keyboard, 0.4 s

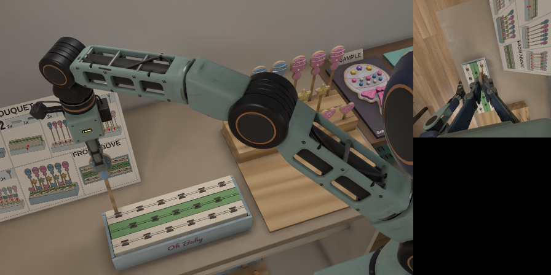R -261 797 622, 0 100 1, -32 -1 95, 7. Base. Camera 1095, -3 76 65, 100 3 0

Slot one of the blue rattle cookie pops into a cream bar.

> d4 f8 s2 x2
